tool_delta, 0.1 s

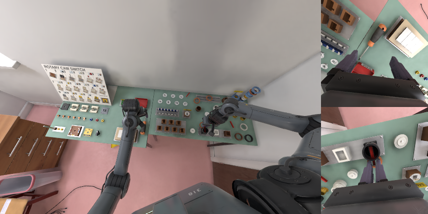R 326 773 183, 0 100 0, -99 0 11, 13. L -144 694 210, 0 100 0, -94 0 -33, 94. Base. Camera 820, 0 92 39, 100 0 0

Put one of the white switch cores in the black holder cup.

R485497501 L500500500 B500500500
